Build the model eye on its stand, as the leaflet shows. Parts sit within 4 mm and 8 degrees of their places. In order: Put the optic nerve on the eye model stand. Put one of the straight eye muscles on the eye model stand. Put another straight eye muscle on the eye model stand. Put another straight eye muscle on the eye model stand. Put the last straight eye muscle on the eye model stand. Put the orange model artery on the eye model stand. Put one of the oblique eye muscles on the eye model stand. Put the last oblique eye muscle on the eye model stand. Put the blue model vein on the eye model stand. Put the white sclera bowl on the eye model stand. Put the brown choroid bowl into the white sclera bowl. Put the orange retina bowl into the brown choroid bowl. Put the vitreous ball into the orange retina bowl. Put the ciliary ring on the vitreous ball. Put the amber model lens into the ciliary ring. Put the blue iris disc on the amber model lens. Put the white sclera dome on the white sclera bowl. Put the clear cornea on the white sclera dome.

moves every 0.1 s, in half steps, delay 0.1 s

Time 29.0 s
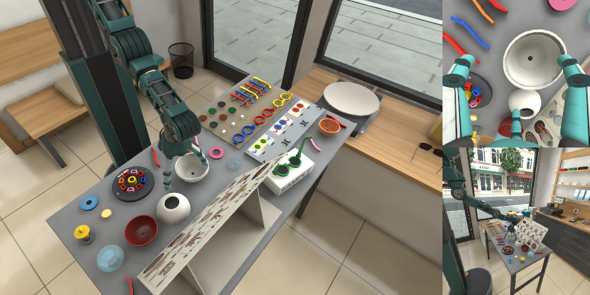C549 R468672382500600500567500426148t500416653i573542653m427542653e442589417

hold
R501496486496504498500t500506500i495497500m505497500
R504490462488510495500t500511500i491495500m509495500
R506482437478518493500t500509503i488493504m512493504
R507474415472526492500t500499500i500500499m500500499
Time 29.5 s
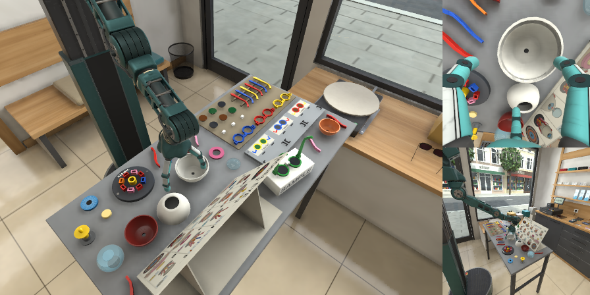C549 R469670374503600491562491422132t500425653i564537654m436537654e441588415

R508462414472538492500t500499499i499500499m501500499
R507454428475552492500i501501498m499501498
R510460465483562496500t500503499i499500499m501500499
R518474511493568498500t500512502i485491502m515491502
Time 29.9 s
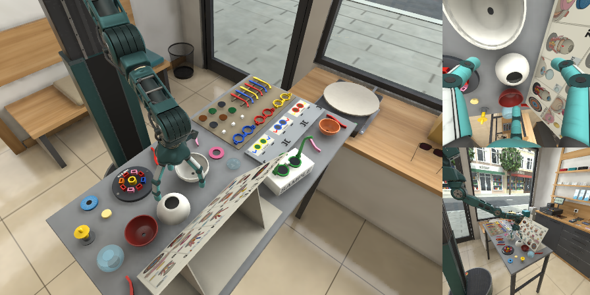C549 R470662360500596473530474408132t500425653i564537653m436537653e439585412

R523492533496572495500t500524502i470482501m530482501
R527506532496572493500t500498499i503502499m497502499
R526512528497572490500t500490498
R520516533500572487500
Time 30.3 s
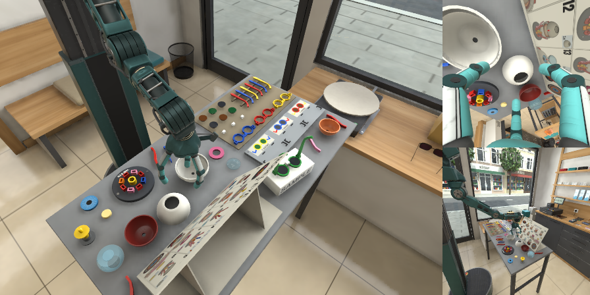C549 R476661366490596473477472407116t500431653i556533654m444533654e438593418

R515516539504570486500
R511514543508570485500
R505514546513570484500
R501514547514568483500
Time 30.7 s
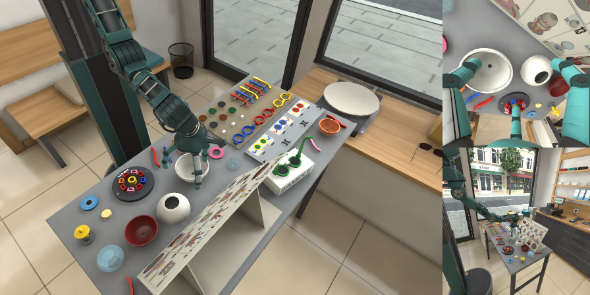C549 R478665375489598484431481430129t500427653i563537652m437537652e433603425

R499512545514562483500
R495512541515556484500
R493516532512544487500
R495524522509530489500
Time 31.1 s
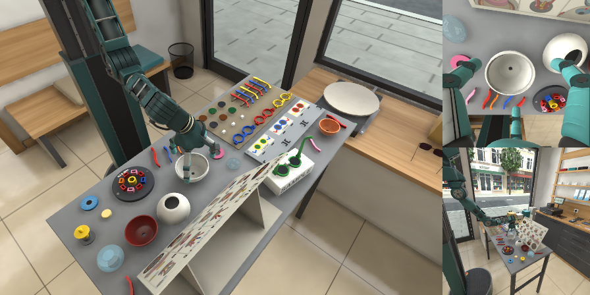C549 R478668385498600498406498466130t500427653i563537652m437537652e425612433

R499522514505516493500
R500512506
R501502502500502500500
R500500500
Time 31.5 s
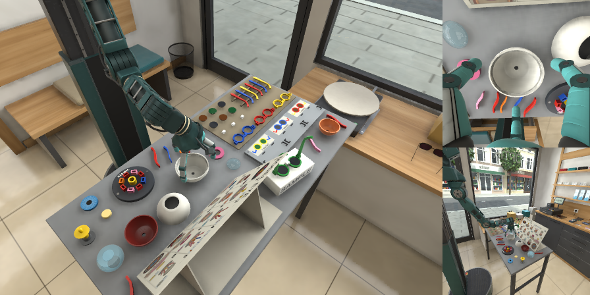C549 R478670386500600500404500471130t500427653i563537652m437537652e423614435

hold
R500506500
R500516500
R502522499
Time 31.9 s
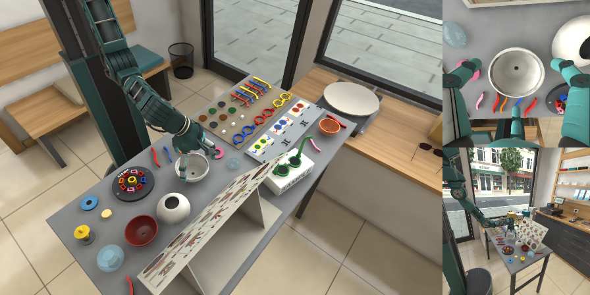C549 R478673386500600500404500471130t500427653i563537652m437537652e423614435

R502522499
R500518500
R500516500
R500512500
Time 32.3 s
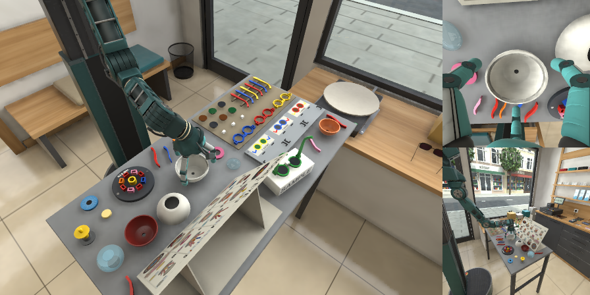C549 R478677386500600500404500471130t500427653i563537652m437537652e423614435

R500508500
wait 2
Rt500501500i499500500m501500500
Rt500506500i495497500m505497500
hold
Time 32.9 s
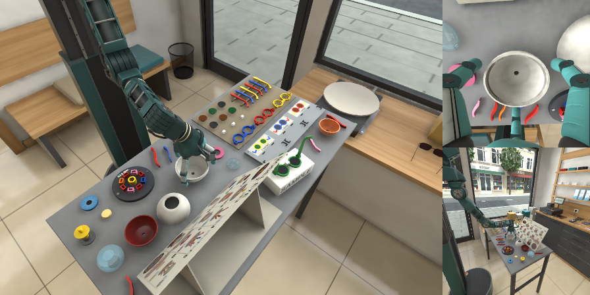C549 R478677386500600500404500471123t500431653i561535652m439535652e423614435

Ri495497500m505497500
Ri495497500m505497500
Rt500501500i495497500m505497500
Rt500502500i495497500m505497500
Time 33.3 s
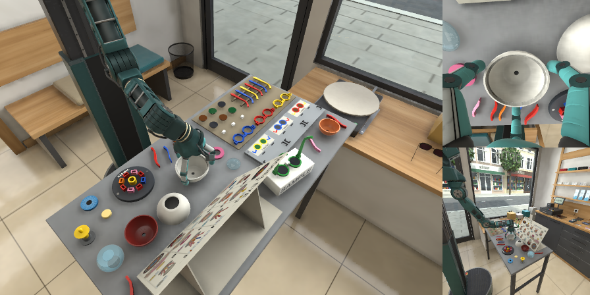C549 R478677386500600500404500471114t500433653i556532652m444532652e423614435

Rt500503500i495497500m505497500
Rt500504500i500500501m500500501
Rt500501500i497498500m503499500
Rt500505500i491495500m509495500
Rt500509501i484491500m516491500
Rt500512501i483490500m517490500
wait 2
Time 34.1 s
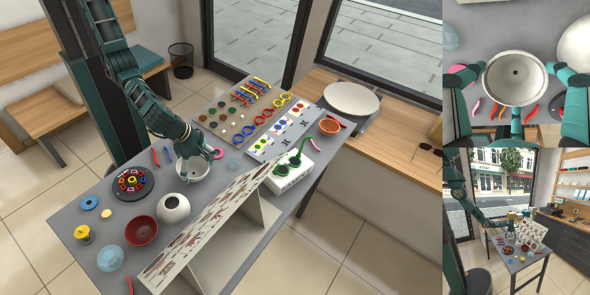C549 R478677386500600500404500471107t500436653i553530652m448530652e423614435

R500496500t500511500
R502492499
R506488495
R514486488
R524488479
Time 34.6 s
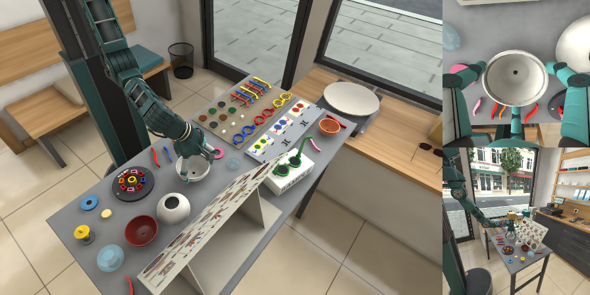C549 R479676386500600500404500471107t500436653i553530652m447530652e424613434

R533492471
R538498467
R536504469
R529508475
